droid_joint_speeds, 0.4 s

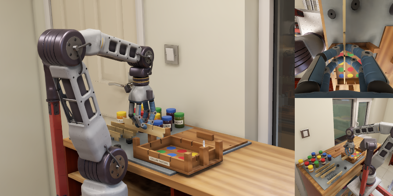R joints -18 -25 132 1 72 11, 538 76 121, 0 2 -100, 99 12 0, 0, tips 18 -5 146, 18 8 146, -18 7 146, -18 -6 145. Torso joints 246. Base. Camera -418 -1314 601, 56 80 -22, 81 -59 -5

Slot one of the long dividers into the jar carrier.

[0.96, 0.03, -0.01, -0.01, -0.02, -0.97, 1.00, 0.000, 0.000, 0.000, 0.000, 0.000, 0.000, 0.000, 0.000, 0.000, 0.000, 0.000, 0.000, 0.000, 0.000, 0.000, 0.000]
